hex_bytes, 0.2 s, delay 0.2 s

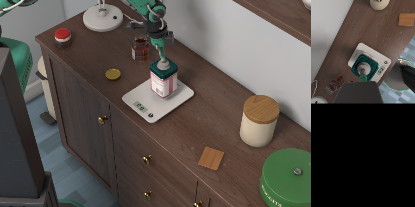R 31 1232 1296, 15 98 10, -22 13 -97, 0. Camera 1383, 0 74 67, 100 0 0

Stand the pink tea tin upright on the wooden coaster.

93593D7E87D88198B5FFF
